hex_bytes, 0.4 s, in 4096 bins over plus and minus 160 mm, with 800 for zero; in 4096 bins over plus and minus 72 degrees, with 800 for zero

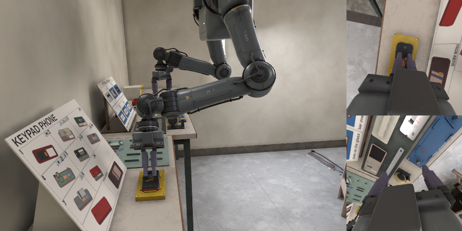R -71 238 1513, 0 100 0, 68 0 73, 94. L -89 361 769, 2 88 -48, -100 0 -4, 14. Base. Camera 1213, -1 24 97, 100 5 0

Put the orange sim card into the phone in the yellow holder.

8008008008008008000007E77F38207FA8137FCDEA800800800
